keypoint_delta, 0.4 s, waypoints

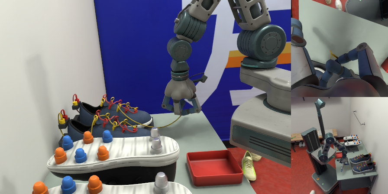R 110 370 765, 3 99 11, -44 11 -89, 81, tips 0 -123 138, 8 0 129, 0 -24 98, -8 0 130. Base. Camera 433, -2 34 94, 100 7 0

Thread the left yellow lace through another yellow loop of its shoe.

R495559496505499496508499505t500498498i494500495m500500500r506500494 B500500500
